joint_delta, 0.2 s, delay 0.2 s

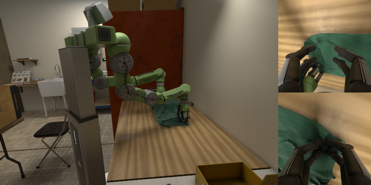R joints 15 5 50 43 141 121 -126, 551 -310 20, 2 4 -100, -33 -94 -4, 0, tips 18 -10 144, 18 7 144, -18 8 144, -18 -8 144. L joints -35 18 62 23 61 -132 -46, 481 -145 133, -15 -16 -98, 66 72 -22, 48, tips 18 32 146, 18 -32 147, -18 -32 146, -18 32 147. Torso joints 713. Base. Camera -378 -902 533, 62 74 -25, 76 -65 -5

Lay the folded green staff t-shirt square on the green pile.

R525501501509541511501499t500519490i500473484m500471483r500528484 L441477475529424555529499t500499500i500500500m500501500r500500500 B500500500
